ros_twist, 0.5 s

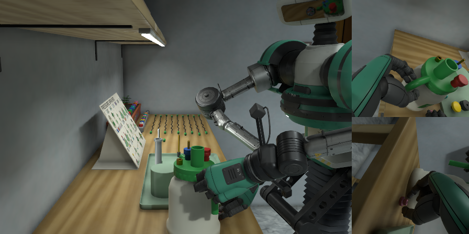R 344 52 22, 70 -31 -65, 41 91 -1, 10, tips 15 29 124, 16 65 125, 6 44 74, -10 40 66, -22 39 59. L 415 193 180, -6 -82 -57, -98 -5 17, 21, tips 15 -29 124, 24 -65 125, 6 -65 125, -10 -41 66, -22 -40 59. Base. Camera 622 859 474, -17 -96 -20, -98 17 1

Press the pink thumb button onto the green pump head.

right_twist: {linear: {x: 0.003, y: 0.000, z: -0.010}, angular: {x: 0.00, y: 0.00, z: 0.00}}
right_gripper: {position: 0.012}
right_thumb: {thumb_x: 0.000, thumb_y: 0.000, thumb_z: 0.000}
right_index: {index_x: 0.000, index_y: 0.000, index_z: 0.000}
right_middle: {middle_x: 0.000, middle_y: 0.000, middle_z: 0.000}
right_ring: {ring_x: 0.000, ring_y: 0.000, ring_z: 0.000}
right_little: {little_x: 0.000, little_y: 0.000, little_z: 0.000}
left_twist: {linear: {x: 0.000, y: 0.000, z: 0.000}, angular: {x: 0.00, y: 0.00, z: 0.00}}
left_gripper: {position: 0.021}
left_thumb: {thumb_x: 0.000, thumb_y: 0.000, thumb_z: 0.000}
left_index: {index_x: 0.000, index_y: 0.000, index_z: 0.000}
left_middle: {middle_x: 0.000, middle_y: 0.000, middle_z: 0.000}
left_ring: {ring_x: 0.000, ring_y: 0.000, ring_z: 0.000}
left_little: {little_x: 0.000, little_y: 0.000, little_z: 0.000}
cmd_vel: {linear: {x: 0.000, y: 0.000}, angular: {z: 0.000}}
